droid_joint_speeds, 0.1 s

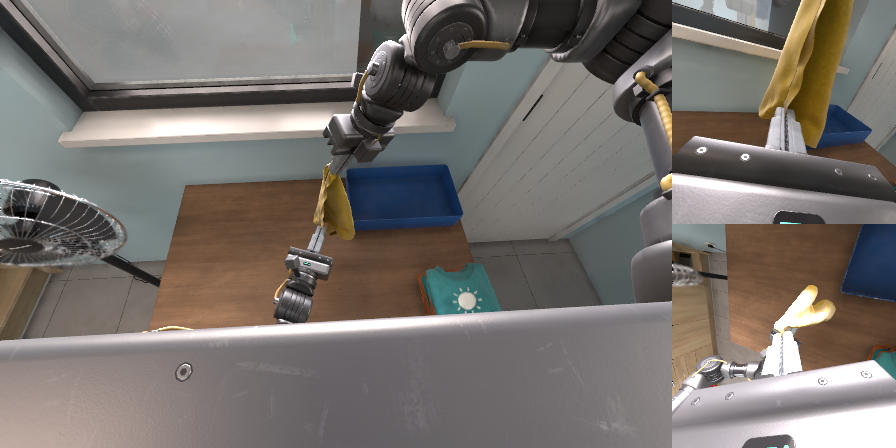R joints 96 22 -92 114 -64 1 162, 472 -25 436, 6 41 -91, 38 -85 -36, 2. L joints 12 15 -87 89 64 -7 19, 447 19 206, 94 -33 -3, -33 -94 0, 2. Torso joints 938. Base. Camera 115 -4 855, 48 -3 -88, -6 -100 0

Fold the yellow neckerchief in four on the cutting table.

[0.02, -0.01, -0.01, -0.02, -0.03, 0.04, -0.05, 0.95, 0.04, 0.11, -0.03, 0.13, -0.08, -0.07, -0.02, 0.95, 0.000, 0.000, 0.000, 0.00]
